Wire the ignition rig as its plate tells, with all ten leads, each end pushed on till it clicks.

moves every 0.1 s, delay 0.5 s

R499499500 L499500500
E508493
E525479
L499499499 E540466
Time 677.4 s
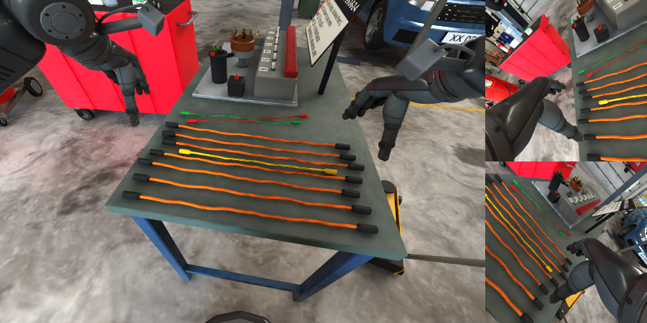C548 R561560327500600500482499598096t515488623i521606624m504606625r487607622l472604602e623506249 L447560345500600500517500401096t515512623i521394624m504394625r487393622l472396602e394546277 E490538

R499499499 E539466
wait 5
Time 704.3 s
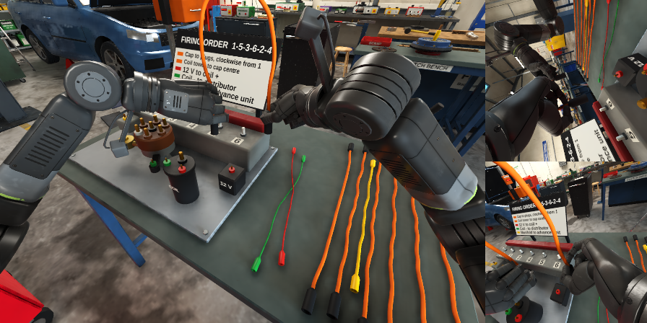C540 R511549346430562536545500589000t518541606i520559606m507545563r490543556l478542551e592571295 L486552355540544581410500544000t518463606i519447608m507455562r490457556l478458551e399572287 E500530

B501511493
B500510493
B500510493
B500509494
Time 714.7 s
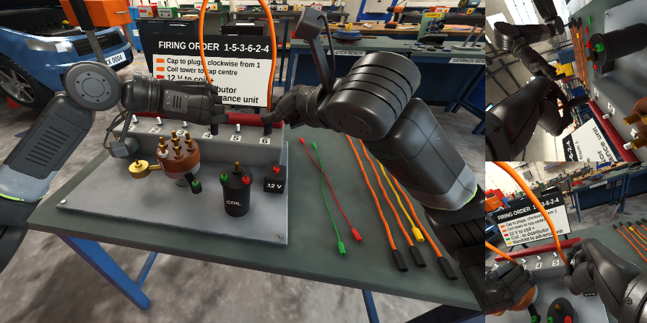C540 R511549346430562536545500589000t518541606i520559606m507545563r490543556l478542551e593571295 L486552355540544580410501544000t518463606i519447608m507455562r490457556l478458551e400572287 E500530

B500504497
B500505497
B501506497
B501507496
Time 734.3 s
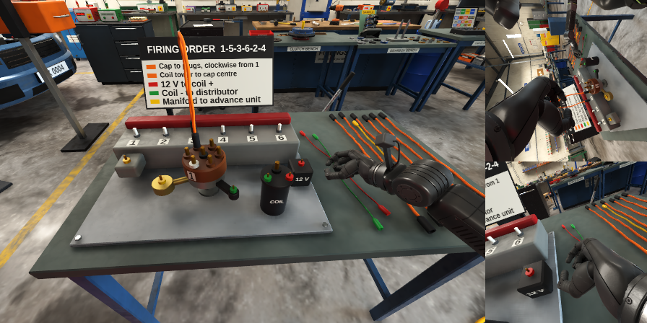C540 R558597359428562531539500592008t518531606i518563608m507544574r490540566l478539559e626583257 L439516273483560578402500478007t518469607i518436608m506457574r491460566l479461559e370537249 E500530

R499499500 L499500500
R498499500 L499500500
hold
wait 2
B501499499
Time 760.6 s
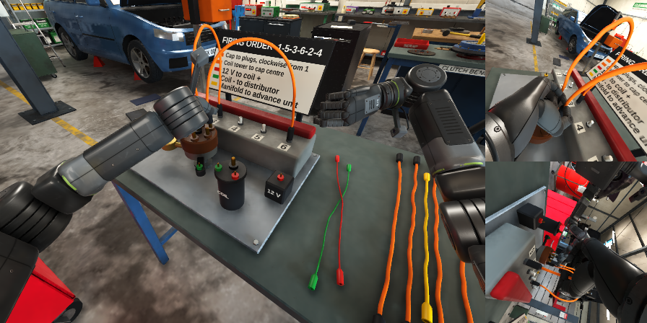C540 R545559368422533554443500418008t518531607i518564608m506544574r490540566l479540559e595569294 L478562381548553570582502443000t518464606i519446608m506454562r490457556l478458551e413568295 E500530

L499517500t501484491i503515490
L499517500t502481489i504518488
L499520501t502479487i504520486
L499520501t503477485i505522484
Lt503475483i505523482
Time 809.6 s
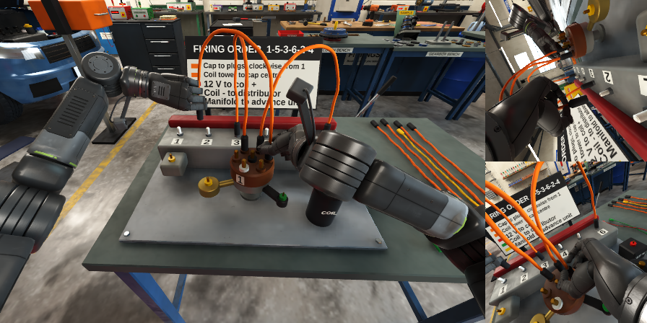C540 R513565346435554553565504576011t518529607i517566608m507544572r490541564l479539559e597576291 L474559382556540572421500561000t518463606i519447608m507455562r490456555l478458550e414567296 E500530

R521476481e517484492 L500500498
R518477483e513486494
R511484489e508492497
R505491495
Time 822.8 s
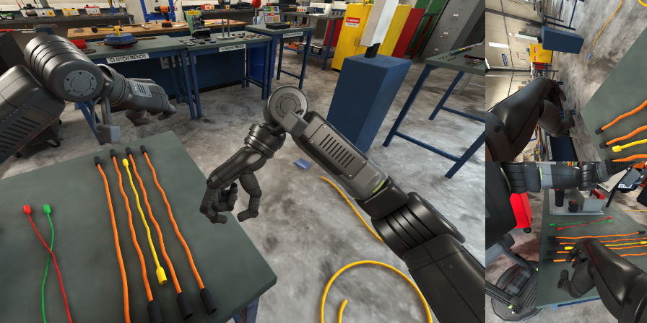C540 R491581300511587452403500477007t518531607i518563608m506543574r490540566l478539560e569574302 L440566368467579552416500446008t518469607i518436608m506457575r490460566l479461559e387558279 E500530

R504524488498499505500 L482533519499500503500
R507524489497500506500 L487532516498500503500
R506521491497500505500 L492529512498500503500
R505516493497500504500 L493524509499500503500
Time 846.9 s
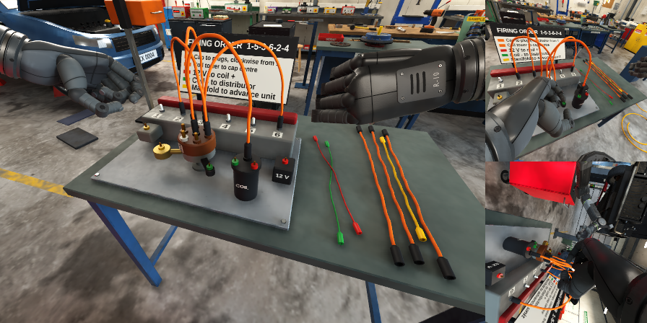C540 R533535325468551580407500463007t518531606i518563608m506543574r490540566l479539560e621561275 L454537329565571475463501407008t517470606i518437608m507457574r490460566l478461560e379552268 E500530

B496428528
L499499499 B496431527
B496432526
B496437524
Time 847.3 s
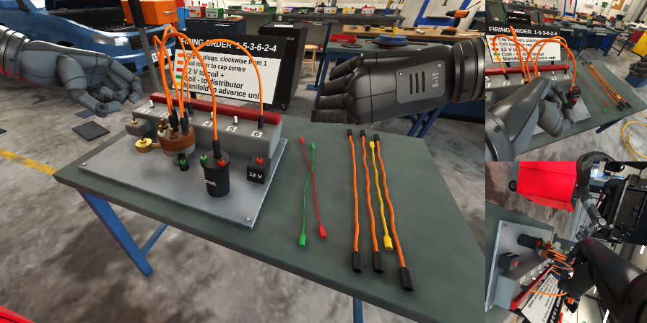C540 R533535325468551580407500463007t518531606i518563608m506543574r490540566l479539560e621561275 L454537329565571475463500407008t517470606i518437608m507457574r490460566l478461560e378552268 E500530

R499499499 B497441523
B497447521
B497453518
B497459516
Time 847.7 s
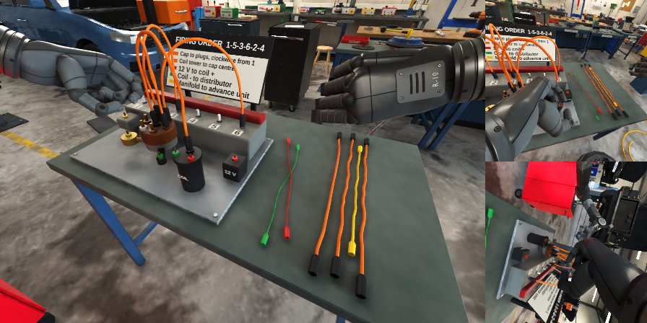C540 R533535325468551580407500463007t518531606i518563608m506543574r490540566l479539560e621561275 L454537329565571475463500407008t517470606i518437608m507457574r490460566l478461560e378552268 E500530

B498467513
B498474510
B498481507
B499488504
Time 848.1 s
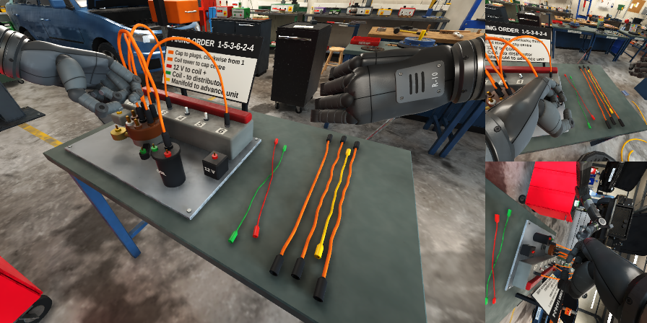C540 R533535325468551580407500463007t518531606i518563608m506543574r490540566l479539560e620561275 L454537329565571475463500407008t517470606i518437608m507457574r490460566l478461560e378552268 E500530

hold
hold
hold
hold
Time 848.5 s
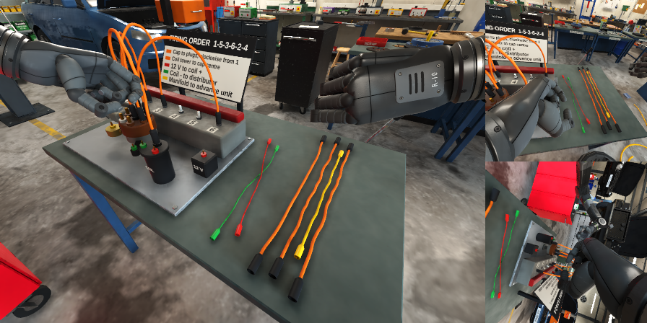C540 R533535325468551580407500463007t518531606i518563608m506543574r490540566l479539560e620561275 L454537329565571475463500407008t517470606i518437608m507457574r490460566l478461560e377552268 E500530

hold
hold
hold
hold
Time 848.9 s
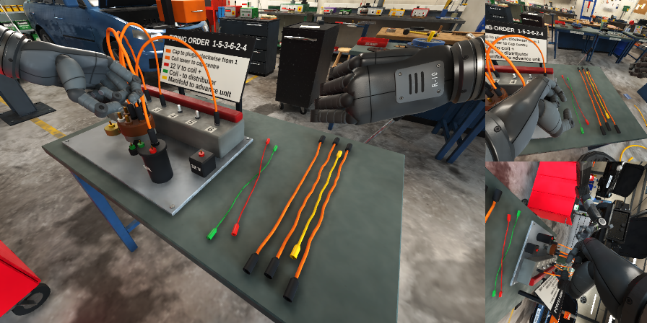C540 R533535325468551580407500463007t518531606i518563608m506543574r490540566l479539560e621561275 L454537329565571475463500407008t517470606i518437608m507457574r490460566l478461560e378552268 E500530

R504502503499502500500 L506502497500504501500
R509506509498504500500 L513507494501508501500
R517513518497508500500 L525514490502515502500
R523519526496511499500 L535520487502521503500
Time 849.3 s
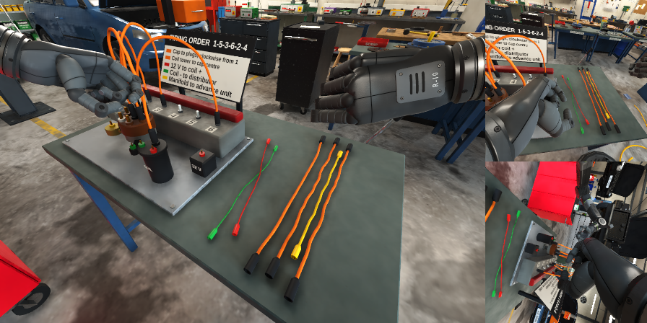C540 R533535325468551580407500463007t518531606i518563608m506543574r490540566l479539560e621561275 L454537329565571475463500407008t517470606i518437608m507457574r490460566l478461560e378552268 E500530

R529525533495514499500 L545526483503528505500
R532527537494515499500 L550529482504531505500
R534529539494516499500 L552530480504532504500e536510533
R534528539494517499500 L553530479504532503500
R534528539494517499500 L552530479505532503500
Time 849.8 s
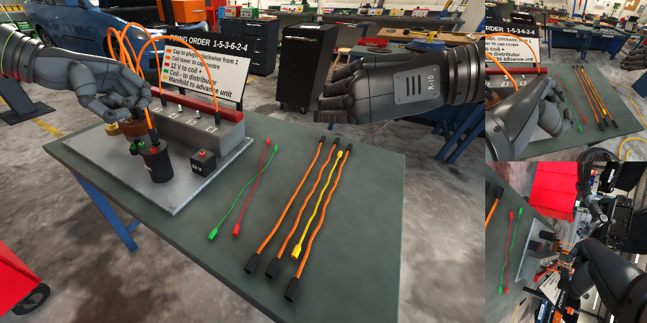C540 R538539330475554580404499470007t518531606i518563608m506543574r490540566l479539560e623563273 L461541326559573466450501414008t517470606i518437608m507457574r490460566l478461560e382555274 E500530

R533528539494516500500 L552530479506532502500
R534529540494516501500 L552530479506532501500
R534528540494517501500 L552530479506532501500
R534529540494517501500 L552530478506533500500e561506519
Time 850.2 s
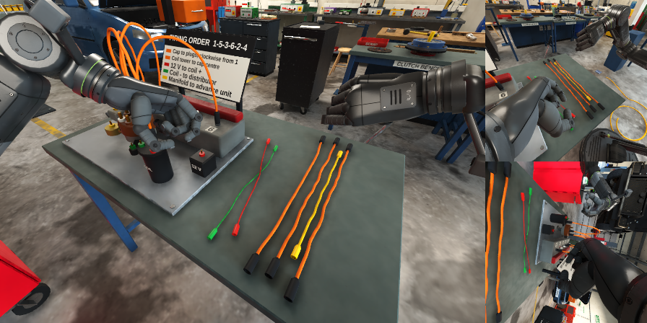C540 R551551346493561579400499492007t518531606i518563608m506543574r490540566l479539560e624566270 L480553318535578449418500443008t517470606i518437608m507457574r490460566l478461560e396559287 E500530

R533528540494517502500 L551530478506532499500
R533528540494517502500 L549530478506531499500
R532528540494516502500 L546531479506530499500
R529529537496515503500 L537531479506525500500e551502500
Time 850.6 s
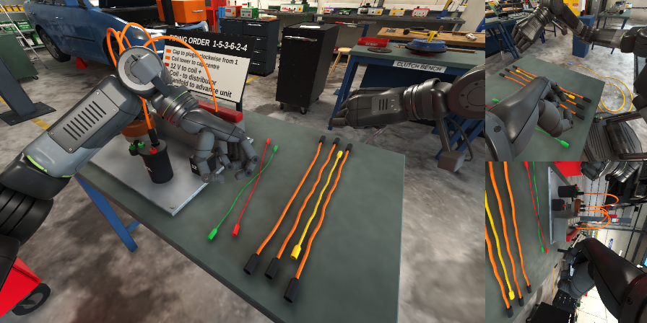C540 R566564363510568573401499515007t518531606i518563608m506543574r490540566l479539560e622568272 L501566310508583445401501486008t517470606i518437608m507457574r490460566l478461560e418564299 E500530

R525530533498512504500 L526531481506519501500e533495499
R520530526500508505500 L511531483506511503500e513490501
R514530520503505506500 L501531485505505505500e499489501
R509529515505503507500 L494528488504501505500e494491502
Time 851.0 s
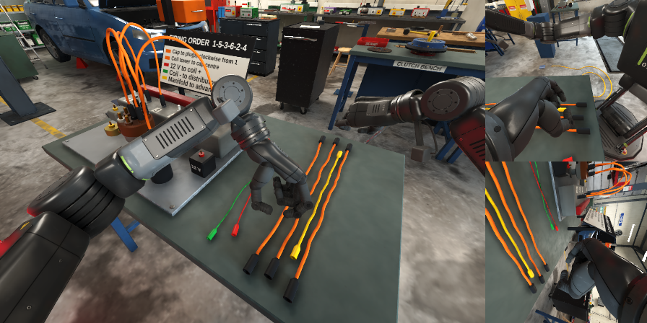C540 R581577380524575561407499538007t518531606i518563608m506543574r490540566l479539560e616570278 L521579302485587454405500531008t517470606i518437608m507457574r490460566l478461560e444566303 E500530

R507525511505501507500 L493523490503500504500e495497501
R504520507504500506500 L495516492502500503500
R503513504503500504500 L497509495
L498503498501500501500
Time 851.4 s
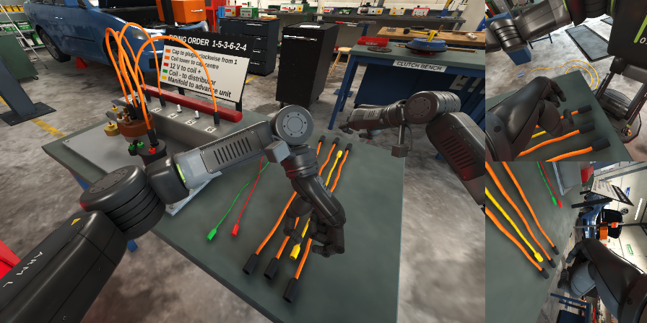C540 R591590392528579555414495551007t518531606i518563608m506543574r490540566l479539560e610574282 L529593295472590466415494553008t517470606i518437608m507457574r490460566l478461560e452563303 E500530

R499500500
hold
hold
hold
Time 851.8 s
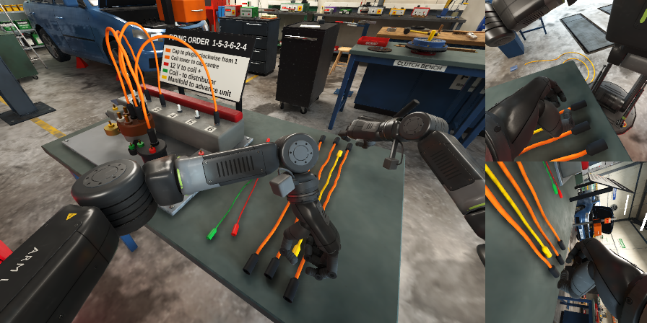C540 R594600397521578559416484552007t518531606i518563608m506543574r490540566l479539560e608579282 L528602291466589469416487553008t517470606i518437608m507457574r490460566l478461560e450563303 E500530

hold
hold
R497497499 L498498498
hold
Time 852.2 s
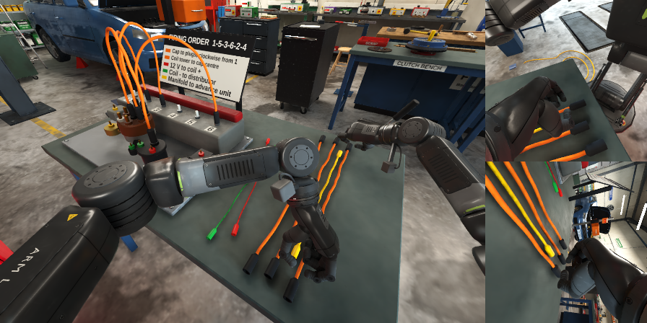C540 R594601397521578559416483552007t518531606i518563608m506543574r490540566l479539560e608579282 L527602291466589470417486553008t517470606i518437608m507457574r490460566l478461560e450563303 E500530

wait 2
R499503498 L499504499
R499508497501500500500 L500510500
R499514497 L500515500
R499515498t500502500i501497500e500505497 L500516500t500498500i500503500
R499514498t500505500i501495500 L499515499t501495500i501505500
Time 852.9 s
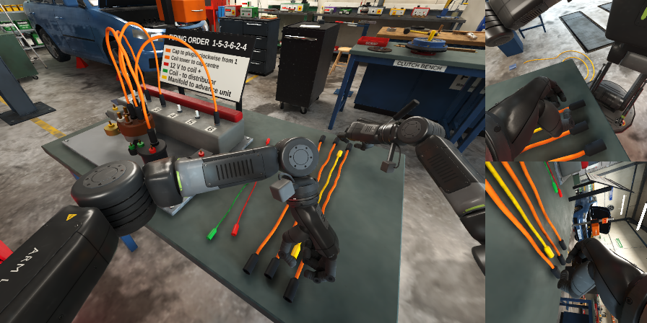C540 R593601397521578559416483552007t518531606i518563608m506543574r490540566l479539560e608579282 L527602291466589470417486553008t517470606i518437608m507457574r490460566l478461560e450563303 E500530

R499511498i501495500 L499512499
R499507498i500495500 L499507499t500497500i500505500
R499503499i500495500 L499503499t500498500i500505500
Rt500501500i500495500 Li501505500
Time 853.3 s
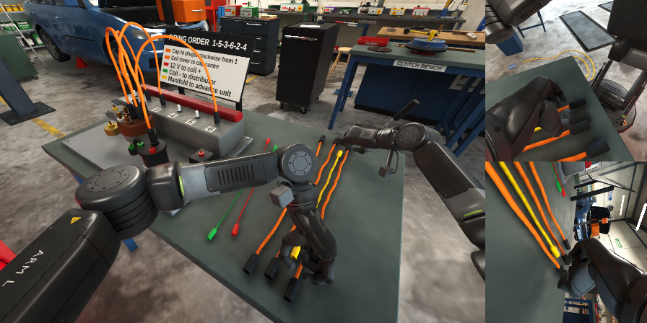C540 R593606397521577560416482552007t518531606i518563608m506543574r490540566l479539560e608581281 L527608291466589470417486553007t517469606i518437608m507457574r490460566l478461560e450566303 E500530

R500502499t500502500i501495500 L499501499t500498500i501505500
Rt500503500i501495500 Lt500497500i501505500
Lt500499500i500501500
Rt500504500i499500500 Lt501490495i502510494m500500499r500500499l501500499
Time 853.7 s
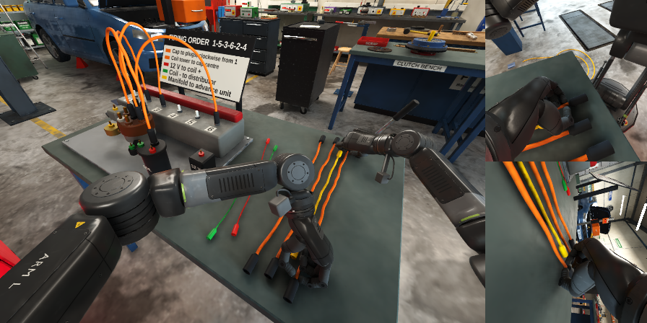C540 R593610397521577560416482552000t518536606i519557608m506543574r490540566l479539560e608583280 L527611291466589470417486553000t518465606i519443608m507457574r490460566l478461560e450568303 E500530

Rt501510494i502491494m500500499r500500498l500500499 L498501499500500500500t502480487i504519486m500500497r500500497l501500497
Rt502520487i504482487m500500497r500500497l500500497 Lt504473480i506524479
Rt504526479i506475479 Lm500500497r500500497l501500497
Rt504526480m500500497r500500497l501500497 Li506524480m500500497r500500497l501500497
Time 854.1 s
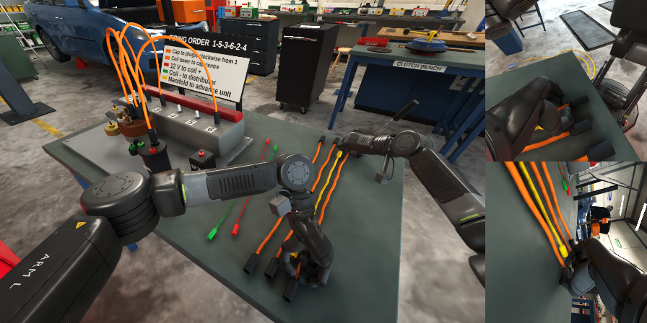C540 R593610397521577560416482552000t518536607i519553608m506543574r490540566l479539560e608583281 L528611292466589470416486553000t518465607i519446609m507457574r490460566l478461560e451568303 E500530

Rm500500497r500500497l501501498 Lt503475482m500500497
Rm500500497r500500497l501501498 Lm500500497r500500497l500500498
R499500499499500501500m500500497r500500497l500500498 L499499499501500500500m500500497r500500497l500500498
R499498499498500501500m500500497r500500497l500500498 L498497499502500499500m500500497
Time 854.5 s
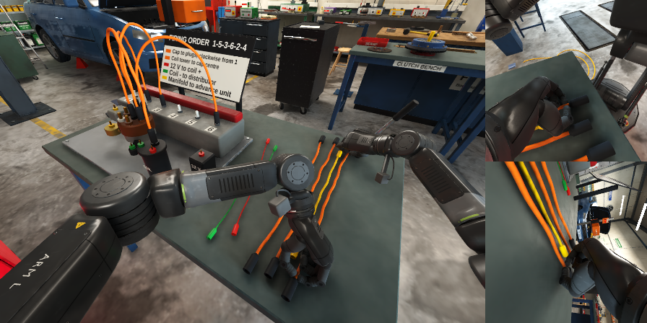C540 R593610397521577560416482552000t518538606i519554608m506543571r490540564l479539557e608583281 L528611292466589470416487553000t518463606i519446608m507457571r490460563l479461557e450568303 E500530

R498494499495499502500t504526479m500500497l500500498 L498493499504501498500m500500497r500499498l500499498
R497488498491499504500m500500497r500501498l500501498 L498488498506501495500t503478485i505522483m500500497r500499498
R495481494486498506500t504525481i506476480l500501498 L499483497510501492500t502481488i504519487m500500497r500499498l500499498e486487502
R492476490480498507500t503521484i505478484m500501497r500501498l500501498 L497480496513501488500t501485492i503515491m500500497r499499498e479486502
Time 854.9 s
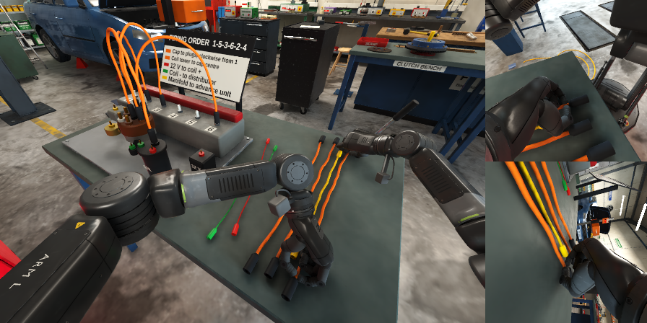C540 R594610397520577560416482552000t518538607i519554608m507543568r490540560l479540555e608583281 L528611292467589470416487553000t518463606i519446608m507457567r490460559l479461554e450568303 E500530

R488474484474497508500t502518488i504482488r500501498l500501498 L496478495516502484500t501487493i503513492m500499498l500499499
R485473480471498508500t502516490i504484490 L495479494517502481500i503514492m500498499r499498499
R482471475470499509500i504484489m500501499r499501499 L495476494518502479500l500499500
R480469470472502511500t502519487i504482486m500501500r499502500 L495472493519503480500m500499501r500498500l500499500
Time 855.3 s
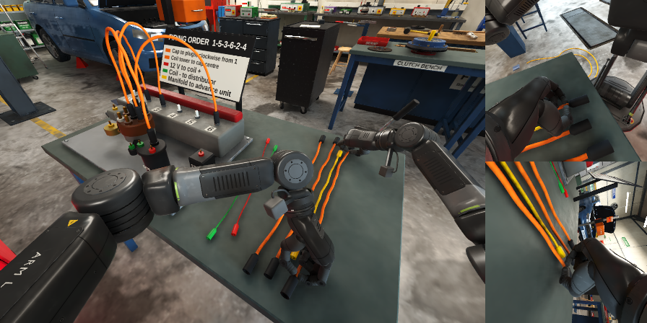C540 R593606395515585550416484553000t518538607i519554608m507543564r490540558l478541552e606578284 L527608291472594478416487553000t518463606i519446608m507456563r491460557l479460551e446565303 E500530

R477467464475505513500t503522485i505480484 L494465491520503481500
R477466460478507514500 L494459489521503483500
R477465459480509515500t502518489i504483488r500501499 L493454489521503484500e476478495
R476465460481510516500t502519487i504482486 L493452489521503485500
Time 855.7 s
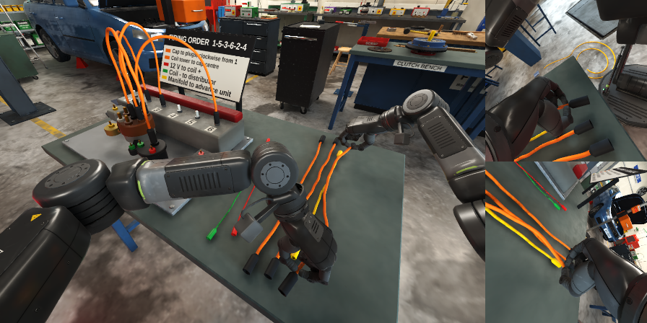C540 R587597387504599514416495555000t518537608i519553609m507545562r490541556l478542550e596561295 L527599290496600502415496553000t518464606i519446608m507455561r490458556l478459550e434562302 E500530

R476467463483512516500e522512484 L492452492520503485500
R478471468485516515500t502520486i504481485m500500501r500500501l500500501 L491454497518505486500
R481475475488522513500m500499502 L490456505515506487500
R483479481491528512500t503521485r500499502l501499502 L490459515512508489500t502484490i504516489
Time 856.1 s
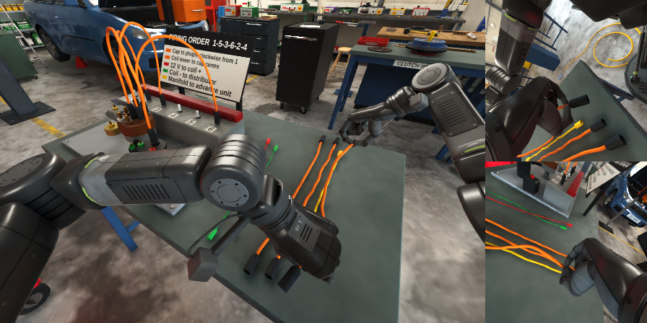C540 R578583371484597483422499563000t518538608i519553609m507545562r490543556l478542550e599559293 L526583288521593531417500556000t518464606i519446608m507455562r490457556l478458550e423555301 E500530

R485481486494532511500i505480484 L489461525510509490500t501485491i503515490
R486482489495534510500i504481485l501500500 L489462531508511491500t502482489i504517488
R486482490497535510500t502516489i504484488m500501499r500501498l500501499 L488462533507511491500t501485491i503515490
R486482490498536510500t502515490i504485489 L488463534507511491500
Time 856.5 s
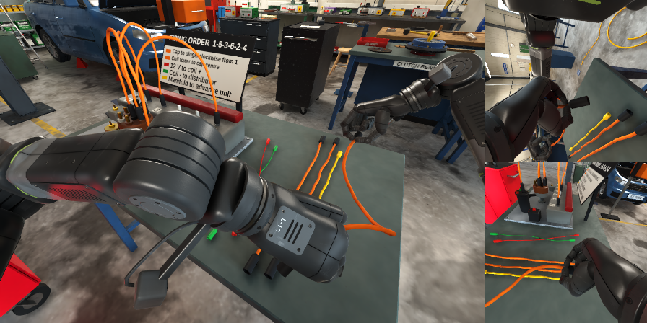C540 R568571358460586470439499579000t518538608i519553609m507545563r490543556l478542551e609566286 L523563288541575551421501562000t518464606i519446608m507455562r490457556l478458550e415549298 E500530

R486483489499535510500 L488464534508511492500
R485483490500535511500 L489464534508511492500
R485484490501533510500 L490466531507511492500
R486485491502530509500 L491470526506509493500e511498505
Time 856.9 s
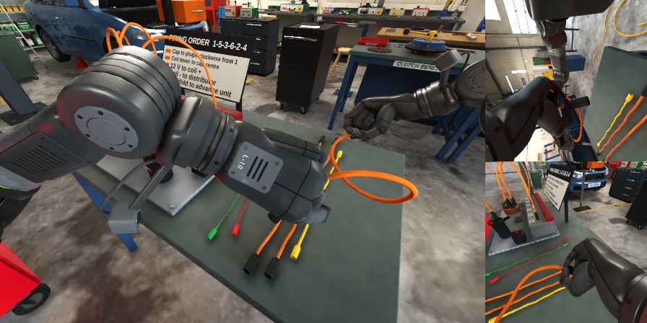C540 R562564354438578490482499598000t518538608i519553609m507545564r490543557l479542551e620571273 L520547300558562553431503573000t518463606i519446608m507454562r490457556l478458550e410552296 E500530

R489488493502524507500 L493478519505506495500e508495503
R493491495502517505500 L495486511503504497500t501486492i502514491
R496494497501509503500 L498493505
R498498498500504501500 L499497501501500500500
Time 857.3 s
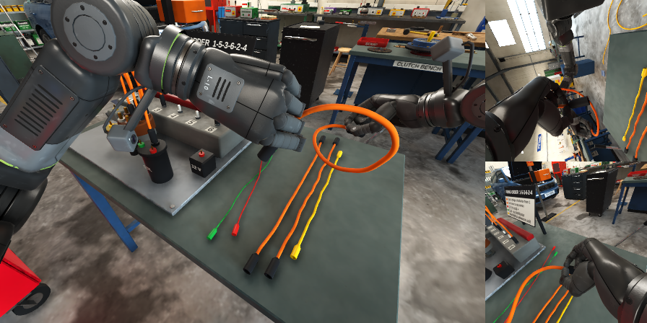C540 R556557351430568522530499596000t518538608i519553609m507545563r490543556l478542551e625570266 L516532314572550548444502583000t518464606i519446608m507454562r490457556l478458550e413555297 E500530

hold
hold
hold
hold
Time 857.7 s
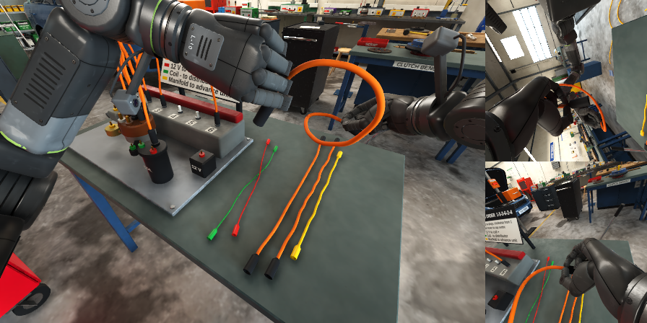C539 R554554350433562542553500585000t518538608i519553609m507545563r490543556l478542551e624570268 L514526320578544545450501587000t518464606i520446608m507454562r490457556l478458550e415554298 E500530

hold
R499499499
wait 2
R499499499 B501503499
B503514497
B506530494
B510544491
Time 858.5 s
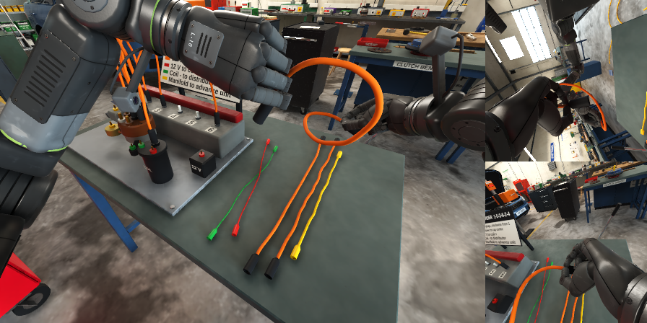C540 R553554350434562542554500584000t518538608i519553609m507545563r490543556l478542551e624570269 L514526320577544545449500586000t518464606i520446608m507454562r490457556l478458550e415554298 E500530

Rt502518488i504483487 B512553489
Rm500500499 B513556488
Rt502515490i504485489 B512551488
B509540491
L505499498500500500500 B505525494
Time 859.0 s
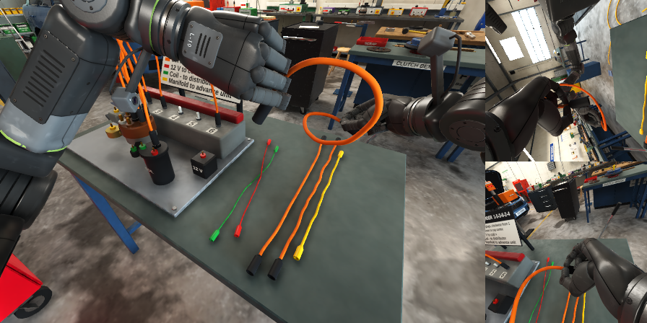C539 R552554350433561542554500584000t518538608i519553609m507545563r490543556l478542551e618570270 L513526320577544545449500586000t518464606i520446608m507454562r490457556l478458550e410554299 E500530

B502509498
hold
B500499500
B500501500
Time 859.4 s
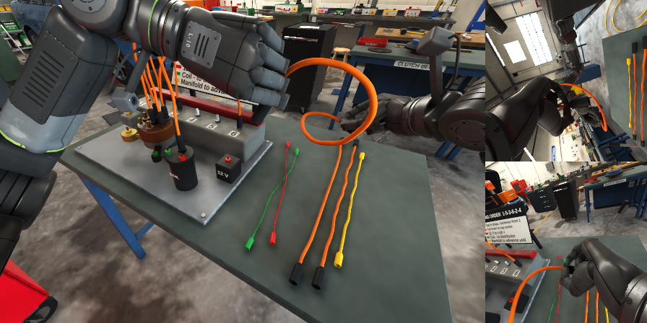C540 R554553350434562542554500584000t518538608i519553609m507545562r490543556l478542551e624570268 L514526320578544545449500586000t518464606i520446608m507454562r490457556l478458550e415554299 E500530

Rt502516490 B501503500
Rt502515490 B501504500
B501505499
B501505499
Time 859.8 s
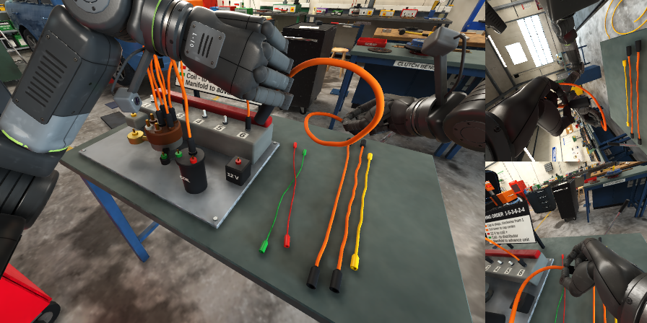C539 R554554350434562542554500584000t518538608i519553609m507545562r490543556l478542551e624570268 L515526320578544545449500586000t518464606i520446608m507454562r490457556l478458550e415554298 E500530

B501505498
B501505498
B501506499
B501506499
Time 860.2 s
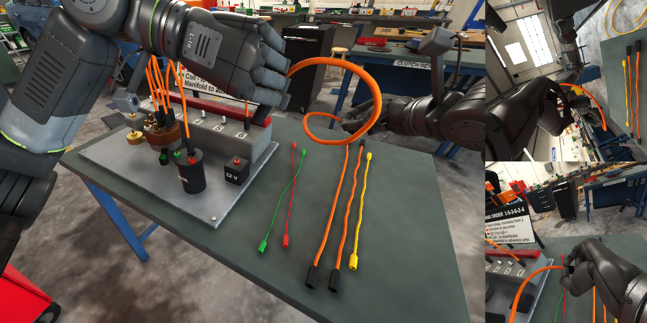C540 R553554350434562542554500584000t518538608i519553609m507545562r490543556l478542551e624570269 L514526320578544545449500586000t518464606i520446608m507454562r490457556l478458550e415554298 E500530

B502507499
B502507498
B502508498
B502509498
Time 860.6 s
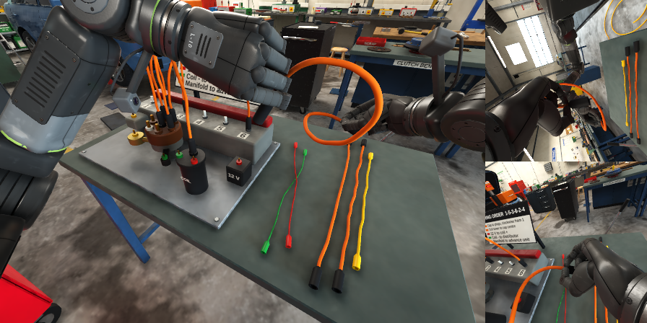C540 R553554350433562542554500584000t518538608i519553609m507545562r490543556l478542551e623570269 L514526320578544545449500586000t518464606i520446608m507454562r490457556l478458550e415554298 E500530

B502509498
B502509498
B502510498
B502510498
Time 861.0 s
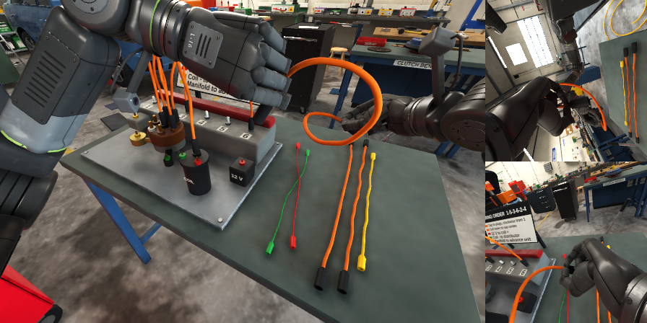C540 R553554350434562542554500584000t518538608i519553609m507545562r490543556l478542551e623570269 L514526320578544545449500586000t518464606i520446608m507454562r490457556l478458550e415554298 E500530

B502510498
B502510498
B502511498
B502511497
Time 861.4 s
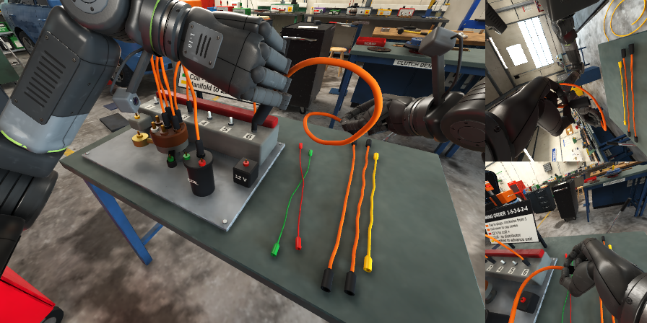C540 R553554350434562542554500584000t518538608i519553609m507545562r490543556l478542551e623570269 L514526320578544545449500586000t518464606i520446608m507454562r490457556l478458550e415554298 E500530

B503511497
B503511497
B503511498
B502512498
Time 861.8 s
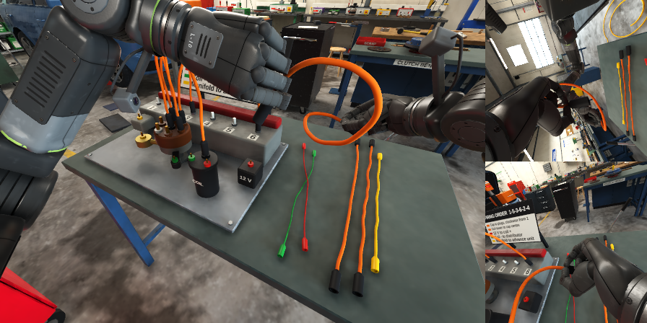C540 R553554350434562542554500584000t518538608i519553609m507545562r490543556l478542551e623570269 L514526320578544545449500586000t518464606i520446608m507454562r490457556l478458550e415554298 E500530

B502511498
B502511497
B503511497
B503511498
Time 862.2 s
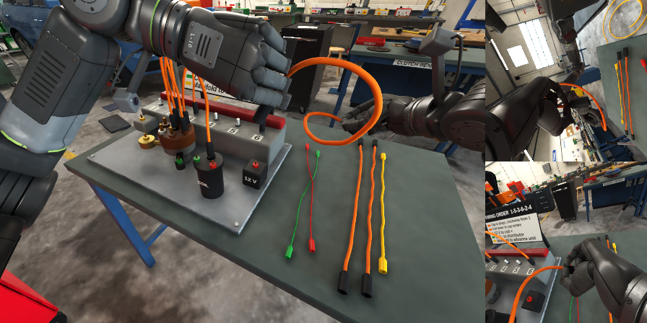C540 R553554350434562542554500584000t518538608i519553609m507545562r490543556l478542551e623570269 L514526320578544545449500586000t518464606i520446608m507454562r490457556l478458550e415554298 E500530

B502511498
B502511498
B502511497
B502510498
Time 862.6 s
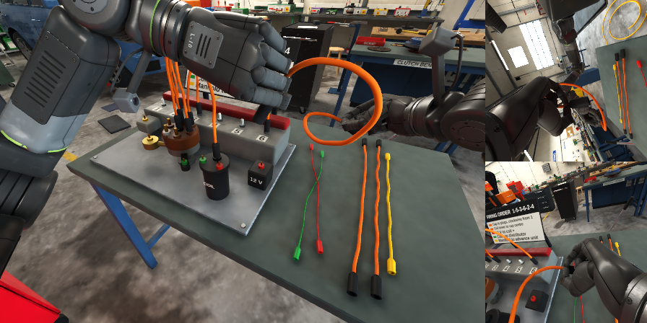C539 R553554350434562542554500584000t518538608i519553609m507545562r490543556l478542551e623570269 L514526320578544545449500586000t518464606i520446608m507454562r490457556l478458550e415554299 E500530

B502510498
B502509498
B502509498
B502509498
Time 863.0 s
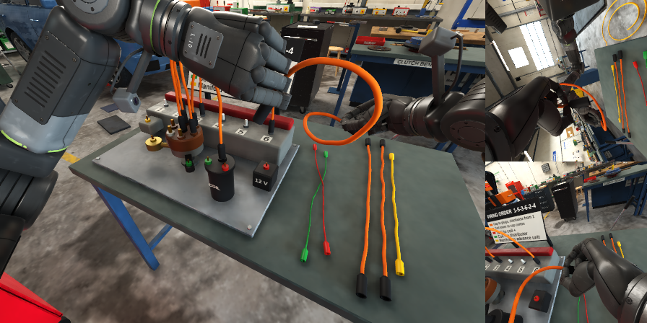C540 R553554350434562542554500584000t518538608i519553609m507545562r490543556l478542551e623570269 L514526320578544545449500586000t518464606i520446608m507454562r490457556l478458550e415554298 E500530

B502509498
B502508498
B502507499
B502506499
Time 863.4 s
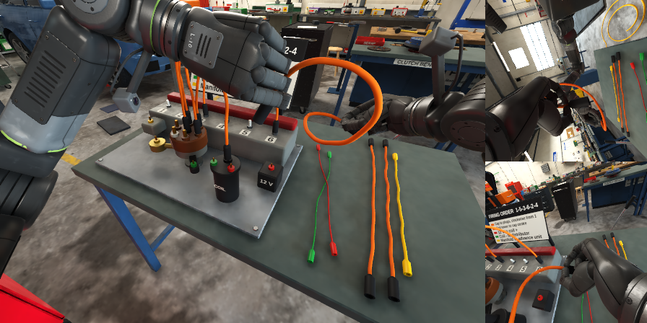C540 R553554350434562542554500584000t518538608i519553609m507545562r490543556l478542551e623570269 L514526320578544545449500586000t518464606i520446608m507454562r490457556l478458550e415554298 E500530

B501506499
B501506498
B501506499
B501505499
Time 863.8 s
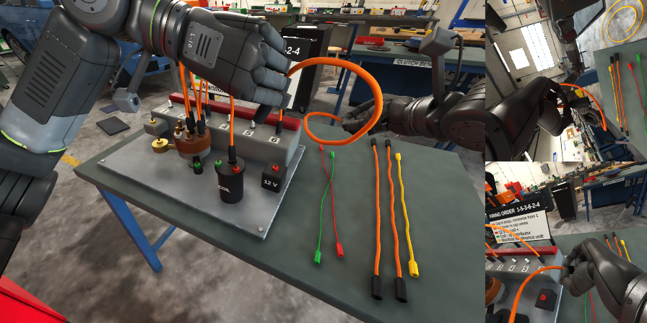C540 R553554350434562542554500584000t518538608i519553609m507545562r490543556l478542551e624570269 L514526320578544545449500586000t518464606i520446608m507454562r490457556l478458550e415554298 E500530

L499499499 B501504499
B501503499
B501502499
B500502500
